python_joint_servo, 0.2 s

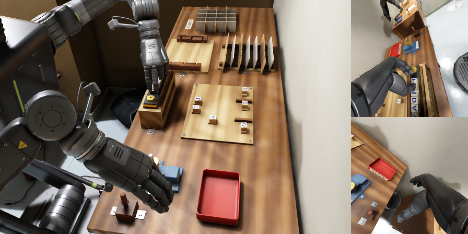R joints 103 66 -69 114 74 -87 46, 503 -295 994, 0 0 -100, 100 0 0, 96, tips 15 -12 123, 21 106 124, 4 106 125, -13 107 122, -28 104 102. L joints 119 60 -99 122 108 -56 -9, 416 138 934, 0 1 -100, -37 93 1, 26, tips 15 -26 124, 24 -67 125, 7 -67 125, -10 -41 62, -22 -40 55. Torso joints 184. Base. Camera 668 -618 1480, -18 73 -66, 98 19 -6
right.servo_j([1.796, 1.149, -1.196, 1.991, 1.296, -1.517, 0.806])
right.gripper.move(0.096)
right.move_thumb(0.015, -0.012, 0.123)
right.move_index(0.021, 0.106, 0.124)
right.move_middle(0.004, 0.106, 0.125)
right.move_ring(-0.013, 0.107, 0.122)
right.move_little(-0.028, 0.104, 0.102)
left.servo_j([2.080, 1.040, -1.722, 2.122, 1.884, -0.973, -0.150])
left.gripper.move(0.026)
left.move_thumb(0.015, -0.026, 0.124)
left.move_index(0.024, -0.067, 0.125)
left.move_middle(0.007, -0.067, 0.125)
left.move_ring(-0.010, -0.041, 0.062)
left.move_little(-0.022, -0.040, 0.055)
torso.move(0.184)
base.move(0.000, 0.000, 0.000)

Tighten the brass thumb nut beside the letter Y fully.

right.servo_j([1.796, 1.148, -1.197, 1.990, 1.295, -1.517, 0.805])
left.servo_j([2.165, 1.103, -1.780, 2.271, 1.554, -1.003, 0.477])
left.move_thumb(0.015, -0.026, 0.125)
left.move_index(0.024, -0.066, 0.125)
left.move_middle(0.007, -0.068, 0.125)
left.move_ring(-0.010, -0.041, 0.064)
left.move_little(-0.021, -0.039, 0.058)
